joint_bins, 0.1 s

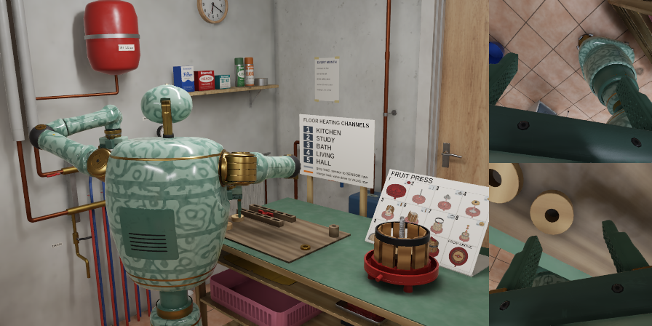R joints 84 27 -92 101 -134 104 30, 438 -88 73, 0 -1 -100, 22 -98 1, 68. L joints 155 73 -132 117 152 -121 81, 361 376 295, 0 0 -100, 0 -100 0, 110. Torso joints 387. Base. Camera -1399 -614 714, 95 23 -21, 23 -97 -3

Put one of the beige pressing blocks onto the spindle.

128 123 128 122 129 127 126 159 128 128 128 128 128 128 128 255 128 128 128 128
